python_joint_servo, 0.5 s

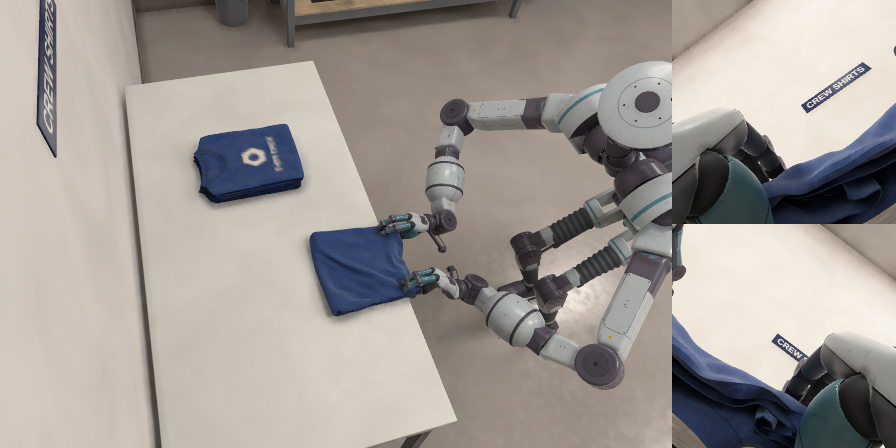R joints 83 44 -83 108 -68 -70 108, 812 -107 -6, 98 0 -22, 22 11 97, 43, tips 21 28 153, 30 90 155, 6 93 154. L joints 90 43 -92 107 -65 -78 113, 813 109 -5, 98 0 -21, -21 4 -98, 46, tips 22 -25 153, 29 -91 155, 6 -92 154. Torso joints 291. Base. Camera 1343 803 1509, -21 -54 -82, -96 28 6
right.servo_j([1.446, 0.769, -1.453, 1.877, -1.188, -1.227, 1.879])
right.gripper.move(0.043)
right.move_thumb(0.021, 0.028, 0.153)
right.move_index(0.030, 0.090, 0.155)
right.move_middle(0.006, 0.093, 0.154)
left.servo_j([1.565, 0.757, -1.611, 1.866, -1.135, -1.363, 1.966])
left.gripper.move(0.046)
left.move_thumb(0.022, -0.025, 0.153)
left.move_index(0.029, -0.091, 0.155)
left.move_middle(0.006, -0.092, 0.154)
torso.move(0.291)
base.move(0.000, 0.000, 0.000)

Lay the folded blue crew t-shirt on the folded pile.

right.servo_j([1.445, 0.777, -1.452, 1.899, -1.191, -1.238, 1.872])
right.gripper.move(0.011)
right.move_thumb(0.023, 0.047, 0.149)
right.move_index(0.030, 0.076, 0.152)
right.move_middle(0.006, 0.083, 0.153)
left.servo_j([1.563, 0.767, -1.606, 1.892, -1.133, -1.367, 1.950])
left.gripper.move(0.010)
left.move_thumb(0.023, -0.050, 0.148)
left.move_index(0.029, -0.073, 0.151)
left.move_middle(0.006, -0.082, 0.152)
